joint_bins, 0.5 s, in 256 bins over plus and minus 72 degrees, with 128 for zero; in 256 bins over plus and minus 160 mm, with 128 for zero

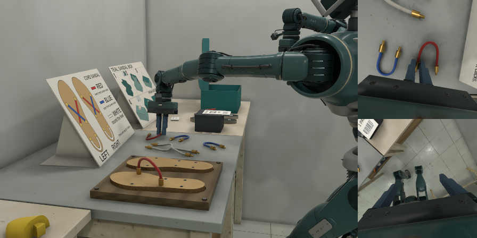R joints 121 48 -89 125 -59 97 -101, 315 -159 260, 0 0 -100, 0 -100 0, 110. L joints 89 19 -111 38 -81 84 -51, 619 272 24, -7 16 -98, 94 35 -1, 11. Torso joints 348. Base. Camera -350 1223 375, 66 -72 -21, -74 -68 0

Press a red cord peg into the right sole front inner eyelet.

128 128 128 128 128 128 128 255 127 129 128 129 128 127 128 0 128 128 128 128
